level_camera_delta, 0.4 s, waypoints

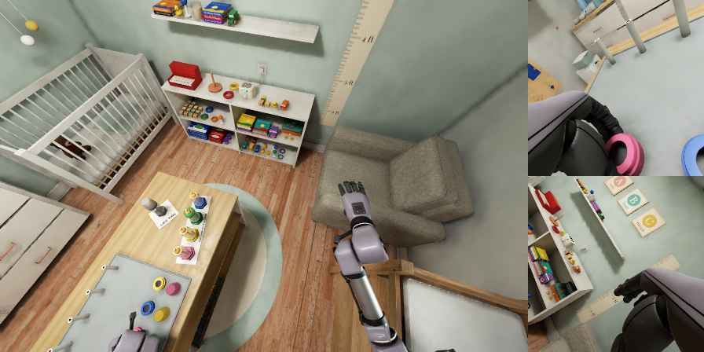R 315 637 248, 29 82 49, -19 -45 87, 96, tips 15 -12 123, 26 105 124, 5 106 125, -16 106 122, -40 102 103. L -563 994 -235, 1 100 0, 93 -1 37, 51, tips 15 -9 125, 23 -74 126, 5 -75 125, -11 -40 66, -27 -38 59. Base. Camera 1800, 0 87 49, 100 0 0

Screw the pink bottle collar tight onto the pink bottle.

L500500500500500500482t501479497i499508497m500512497r500500495l500500497 B500500500
